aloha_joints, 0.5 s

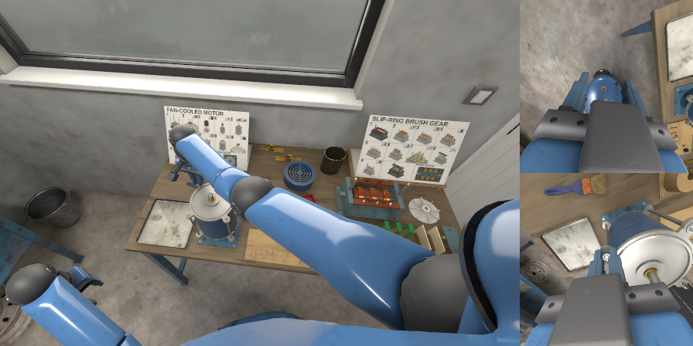R joints -30 55 34 0 -89 58, 633 100 258, 0 1 -100, -48 -88 0, 12. L joints 42 -6 122 0 -107 0, 333 442 224, 13 12 -98, 67 -75 0, 58. Torso joints 835. Base. Head -13 53. Camera 103 -16 953, 59 -13 -80, -22 -98 0
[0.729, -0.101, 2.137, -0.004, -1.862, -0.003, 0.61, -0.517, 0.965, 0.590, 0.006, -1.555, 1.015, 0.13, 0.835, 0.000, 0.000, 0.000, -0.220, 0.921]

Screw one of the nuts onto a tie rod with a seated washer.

[0.730, -0.101, 2.137, -0.003, -1.862, -0.004, 0.61, -0.517, 0.956, 0.610, 0.009, -1.564, 2.171, 0.00, 0.835, 0.000, 0.000, 0.000, -0.218, 0.920]
